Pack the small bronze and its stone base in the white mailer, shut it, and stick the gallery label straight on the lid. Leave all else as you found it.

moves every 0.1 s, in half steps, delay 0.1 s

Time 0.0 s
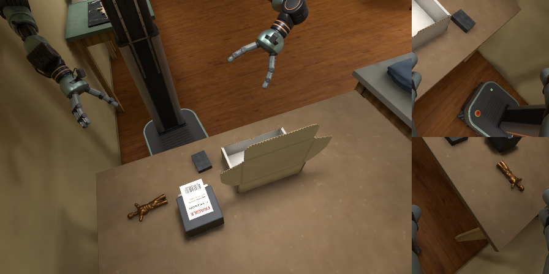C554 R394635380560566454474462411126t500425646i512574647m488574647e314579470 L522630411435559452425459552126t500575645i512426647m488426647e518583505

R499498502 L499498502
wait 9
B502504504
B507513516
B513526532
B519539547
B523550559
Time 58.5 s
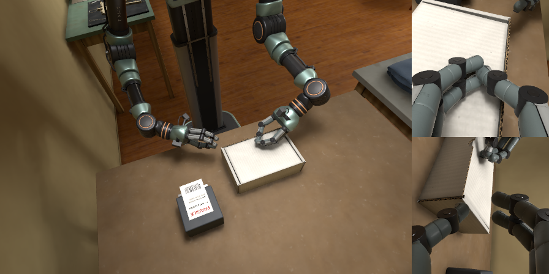C554 R485663359595523478519404482024t500479646i512520647m488520646e406619442 L528666363424556466455493589000t500504645i512495646m488496646e545619457

R409490413496506485500 L500506504
R419492425497506487500
R435494441498506490500
R459494465499504493500
R479496483497502496500
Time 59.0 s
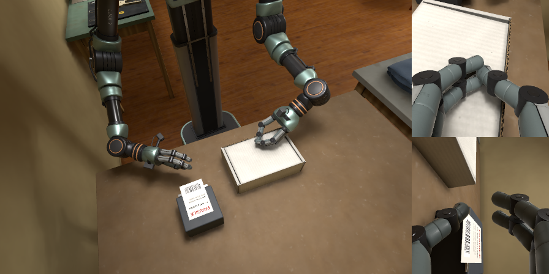C554 R464661339596511473507402483024t500479646i512520647m488520646e398615424 L528666363424556466455493589000t500504645i512495646m488496646e545619457

hold
hold
hold
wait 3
R504498502
hold
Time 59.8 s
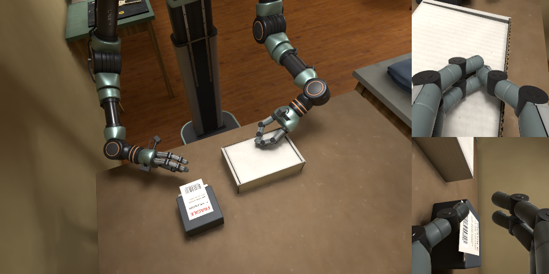C554 R463661338596510473506401484024t500479646i512520647m488520646e398615422 L528666363424556466455493589000t500504645i512495646m488496646e545619457

hold
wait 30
R500502500 L500502504500500500500
R500510500 L503496504
R502524496 L507480499498502499500
R505536489 L516462495496504498500
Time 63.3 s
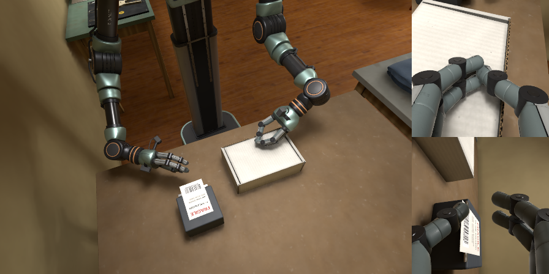C554 R463662338596510473506401484024t500479646i512520647m488520646e399615421 L528666363424555466455493589000t500504645i512495646m488495646e545619457

R511538478 L528452485494504499500
R513534469t500505500i500496500m500496500 L540452477493504501500
R517520461t500506500i500495500 L549460473495504502500
R517510457t500506500i500495500m500496500 L557466470496504500500
R515502465t500506500i500495500m500496500 L560474469496504500500
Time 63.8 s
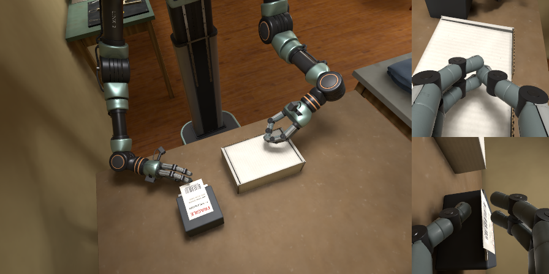C554 R465671331596510473505401484018t500482646i512518647m488518646e409616410 L536656359423554466458497591000t500504645i512495646m488495646e551617453

R510498476t500506500i500495500m500496500 L557476470
R505496489t500506500i500495500m500496500 L553482475497502501500
Rt500506500i500495500m500496500 L547486476496502500500
R501498503t500505500i500495500m500496500 L532492485
R499498502i500495500m500496500 L520496492
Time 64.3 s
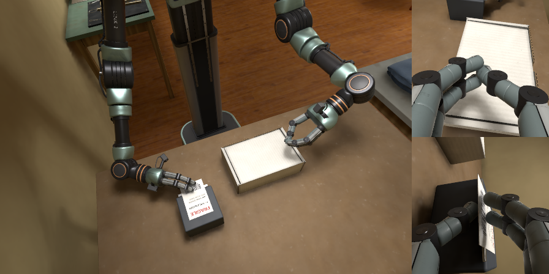C554 R468671325596510473506401484003t500491646i512511647m488512646e414614402 L550651351422553467460499592000t500504645i512495646m488495646e563610443

Ri500497500m500499500 L508498497
Rt500505498i500497499m500497499
Rt500509495i500495497m500494497
Rt500511494i500493496m500492497 L499498502
Ri500492496m500492497
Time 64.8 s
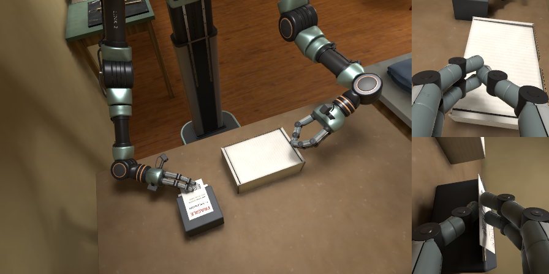C554 R468671325596510473506401484000t500494646i512508647m488511647e414614402 L552651350422553466460500592000t500504645i512495646m488495646e565608441

Rt500511495i500491496m500492497
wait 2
Rm500492497
hold
R499496502502500501500t500509496
R499494502504500502500
